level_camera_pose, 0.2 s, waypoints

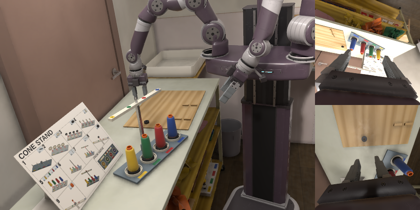R -169 605 1432, 1 100 -1, 98 -1 -19, 43. L 203 500 1111, -58 80 14, -24 -1 -97, 94. Base. Camera 795, -6 42 91, 99 13 0
R458651608501600499598499481043 L551625528442580514476499403094 B500500500

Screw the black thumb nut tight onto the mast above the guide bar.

R458662617501600500599499488043 L551625528442580514477499403094 B500500501
